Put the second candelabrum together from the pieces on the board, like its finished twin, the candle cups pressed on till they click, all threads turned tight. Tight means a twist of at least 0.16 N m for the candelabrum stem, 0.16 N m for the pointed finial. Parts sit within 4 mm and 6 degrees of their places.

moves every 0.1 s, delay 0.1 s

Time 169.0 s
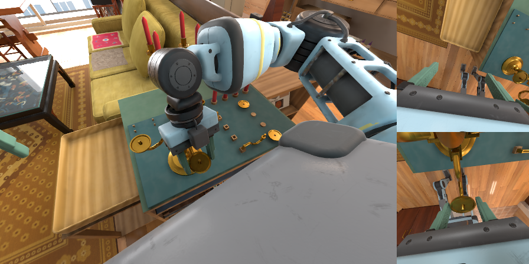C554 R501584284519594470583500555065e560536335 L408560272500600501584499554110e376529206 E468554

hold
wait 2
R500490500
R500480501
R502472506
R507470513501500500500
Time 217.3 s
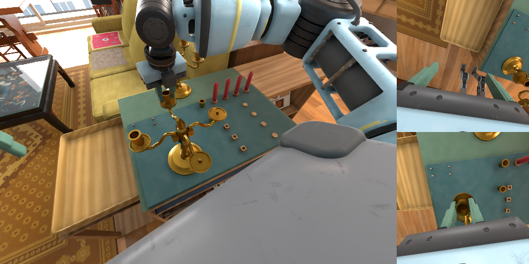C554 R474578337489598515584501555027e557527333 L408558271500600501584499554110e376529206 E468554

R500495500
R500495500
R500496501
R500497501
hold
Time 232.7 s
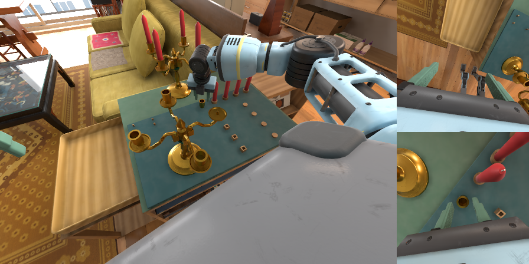C554 R503617382503598521598501480044e568546334 L408558271500600501584499554110e376529206 E468554

R500518502
R501522502
R501518502
R501511501
hold
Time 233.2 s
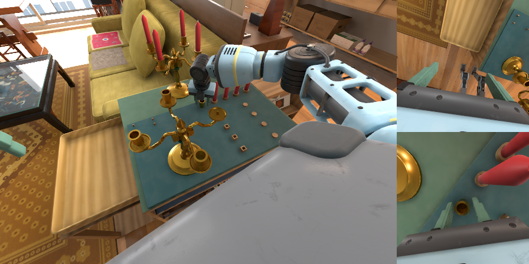C554 R503626382503598521598501480044e566551334 L408558271500600501584499554110e376529206 E468554

hold
R500500500500500500473
hold
hold
R500500500
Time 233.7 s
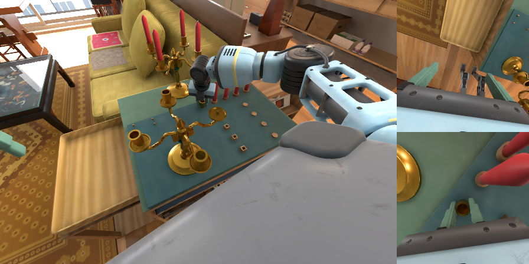C554 R503626383503598521598501480028e566551334 L408558271500600501584499554110e376529206 E468554

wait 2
R500490500
R500479499500499500500
R500466497e508482501
R501458494500498500500e510477501
R501453489499496500500
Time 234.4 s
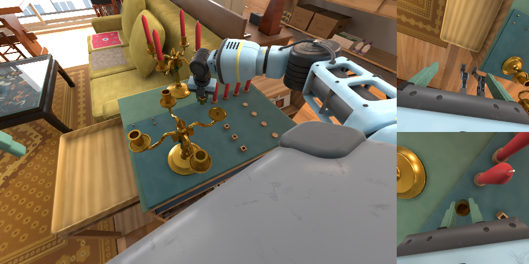C554 R503618382503598521598501481027e568547334 L408558271500600501584499554110e376529206 E468554

R502453483499493500500
R503455476500491501500
R505459470500489501500
R506464465499486500500e524482494
R506468462499485500500
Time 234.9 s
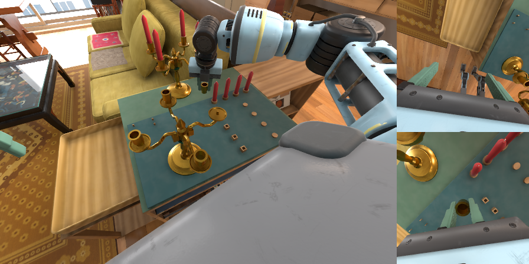C554 R505594371499598522600503495027e579537333 L408558271500600501584499554110e376529206 E468554

R506471459500484500500
R507473456500483500500
R507473456499483501500
R507474456499483501500
R506474456499483500500e514489493
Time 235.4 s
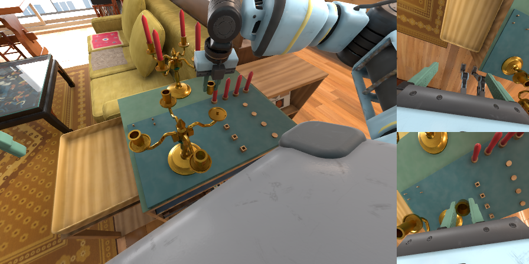C554 R509578349492597521597503525027e591531329 L408558271500600501584499554110e376529206 E468554

R506474456499483500500e512487493
R506478457499484501500
R507485461500486501500
R504497476500491500500
R501508491
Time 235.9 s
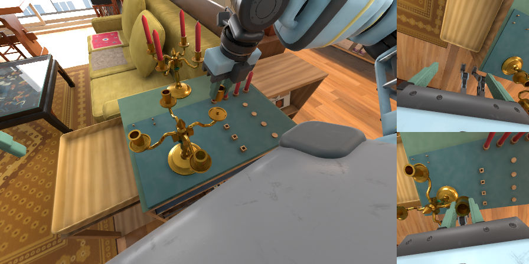C554 R513566327485597518585504552027e598526325 L408558271500600501584499554110e376529206 E468554

R499510499499499500500
R499507500
R500503499
hold
R500500500
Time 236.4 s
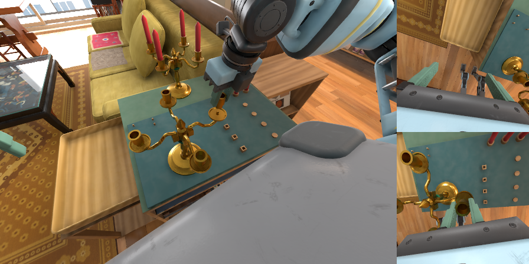C554 R514569324485597517584504555027e598527325 L408558271500600501584499554110e376529206 E468554

hold
hold
R500508500
R500515501
R500514501
R499510500
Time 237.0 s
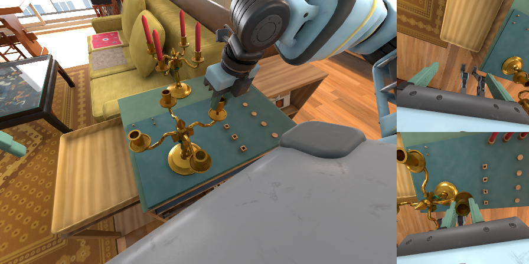C554 R514573324485597516584504555027e598529325 L408558271500600501584499554110e376529206 E468554

R499508499
R500508499
R499509500
R499510500
R499510499
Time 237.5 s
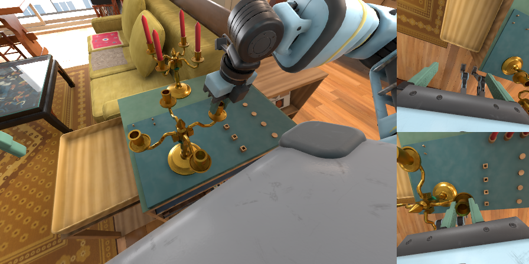C554 R513577324485597517584504555027e598531326 L408558271500600501584499554110e376529206 E468554

R499511499
R499509500
hold
R499503499
R499499499
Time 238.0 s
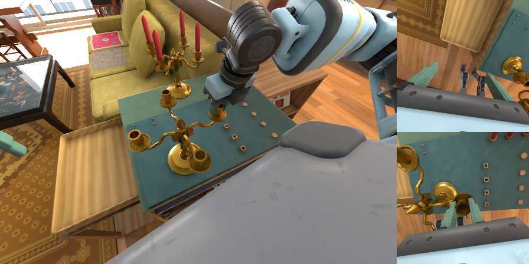C554 R513579325484597517584504555027e599532326 L408558271500600501584499554110e376529206 E468554

R499497500
R499496500
R500496500
R500496500
hold
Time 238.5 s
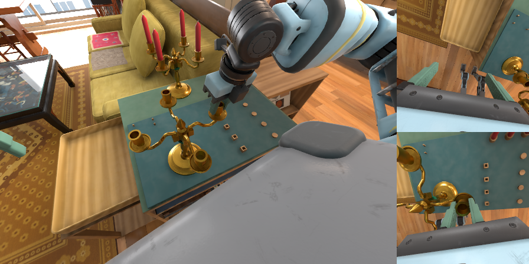C554 R513577324484597516583504555027e598531326 L408558271500600501584499554110e376529206 E468554

hold
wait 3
R501502500e501497499
R501504500500500500513
R500503500
hold
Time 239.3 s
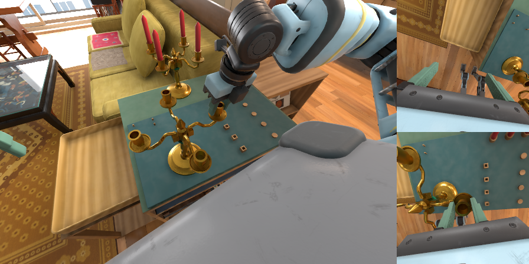C554 R513578324484597516583504555041e599530325 L408558271500600501584499554110e376529206 E468554

hold
hold
hold
R500490500
R500480501
R501472507
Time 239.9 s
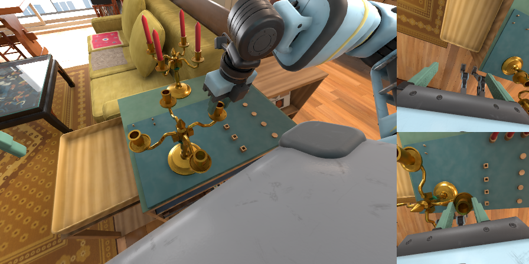C554 R513575324484597516583504555040e598530325 L408558271500600501584499554110e376529206 E468554

R502473515499500499500
R503489529497500498500
R504508543496500497500
R505518550497500497500e496508503
R505520550497499497497e493506504
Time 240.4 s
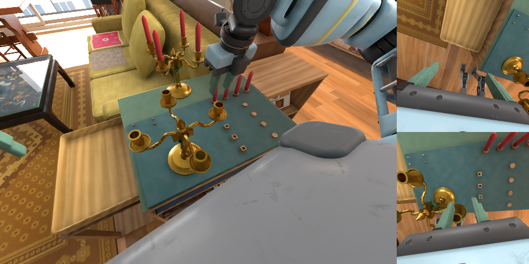C554 R514570339488598512584504555040e598529326 L408558271500600501584499554110e376529206 E468554

R505520549497499497497e490505505
R505520550497500497500e486506507
R505520550497500497500e482506508
R505520549498500497500e478504509
R505521549498500497500
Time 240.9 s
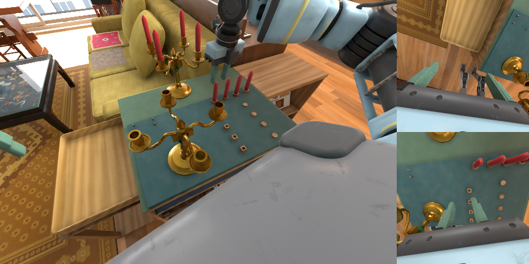C554 R517580366493600505583503555037e591532329 L408558271500600501584499554110e376529206 E468554

R505520549498500497500
R505521546497500497500
R504522541498500497500
R502521526
R500517510
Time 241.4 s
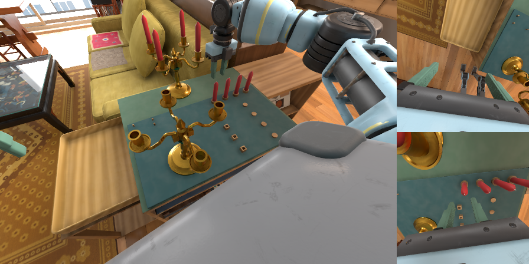C554 R519591389498600500583502555037e575536333 L408558271500600501584499554110e376529206 E468554

R500511502
R500507501
hold
R499502500
hold
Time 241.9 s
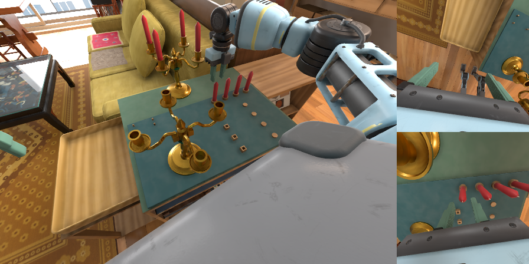C554 R519596391498600501583501555037e573539334 L408558271500600501584499554110e376529206 E468554

R500500500
hold
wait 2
R500509500499500499500
R500519500
R500527501
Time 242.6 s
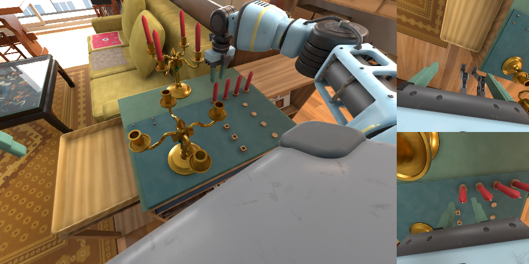C554 R519598391499600500583501555037e572539334 L408558271500600501584499554110e376529206 E468554

R501529501
R501526500e498508500
R500520500
R499511500
R500504499500499500500
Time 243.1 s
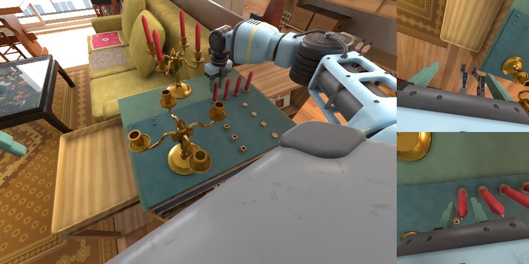C554 R519611391499600500583501555037e571545334 L408558271500600501584499554110e376529206 E468554

hold
R500499500500500500472
hold
hold
hold
